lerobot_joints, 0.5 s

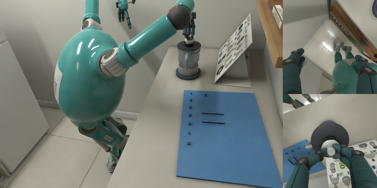R joints 141 55 -95 85 116 -92 23, 530 -112 245, 9 -6 -99, 82 57 4, 10, tips 0 -13 144, 12 14 146, -12 14 146. L joints 153 95 -86 131 -45 101 -19, 287 237 278, 0 0 -100, 0 -100 0, 126, tips 0 75 145, 12 -74 147, -12 -74 147. Torso joints 417. Base. Camera -142 -1112 767, 27 75 -60, 91 -40 -9
{"right_j1.pos": 141.4, "right_j2.pos": 54.7, "right_j3.pos": -95.0, "right_j4.pos": 85.3, "right_j5.pos": 115.6, "right_j6.pos": -91.9, "right_j7.pos": 22.6, "right_grip.pos": 8, "right_thumb_x.pos": 0.0, "right_thumb_y.pos": -13.0, "right_thumb_z.pos": 144.2, "right_index_x.pos": 11.5, "right_index_y.pos": 14.4, "right_index_z.pos": 145.8, "right_middle_x.pos": -11.5, "right_middle_y.pos": 14.3, "right_middle_z.pos": 145.7, "left_j1.pos": 153.1, "left_j2.pos": 95.3, "left_j3.pos": -85.5, "left_j4.pos": 130.7, "left_j5.pos": -44.9, "left_j6.pos": 101.5, "left_j7.pos": -19.0, "left_grip.pos": 100, "left_thumb_x.pos": 0.0, "left_thumb_y.pos": 75.1, "left_thumb_z.pos": 145.4, "left_index_x.pos": 11.5, "left_index_y.pos": -74.0, "left_index_z.pos": 146.6, "left_middle_x.pos": -11.5, "left_middle_y.pos": -74.0, "left_middle_z.pos": 146.5, "t1.pos": 416.5, "forward.pos": 0.0, "left.pos": 0.0, "turn_left.pos": 0.0}

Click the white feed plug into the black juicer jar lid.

{"right_j1.pos": 140.8, "right_j2.pos": 54.6, "right_j3.pos": -94.6, "right_j4.pos": 85.4, "right_j5.pos": 116.2, "right_j6.pos": -91.6, "right_j7.pos": 23.0, "right_grip.pos": 0, "right_thumb_x.pos": 0.0, "right_thumb_y.pos": 13.9, "right_thumb_z.pos": 129.2, "right_index_x.pos": 11.5, "right_index_y.pos": -8.3, "right_index_z.pos": 134.1, "right_middle_x.pos": -11.5, "right_middle_y.pos": -8.5, "right_middle_z.pos": 134.7, "left_j1.pos": 153.1, "left_j2.pos": 95.2, "left_j3.pos": -85.5, "left_j4.pos": 130.7, "left_j5.pos": -44.9, "left_j6.pos": 101.5, "left_j7.pos": -18.9, "left_grip.pos": 100, "left_thumb_x.pos": 0.0, "left_thumb_y.pos": 75.1, "left_thumb_z.pos": 145.4, "left_index_x.pos": 11.5, "left_index_y.pos": -74.0, "left_index_z.pos": 146.6, "left_middle_x.pos": -11.5, "left_middle_y.pos": -74.0, "left_middle_z.pos": 146.5, "t1.pos": 416.5, "forward.pos": -0.1, "left.pos": -0.1, "turn_left.pos": 0.0}
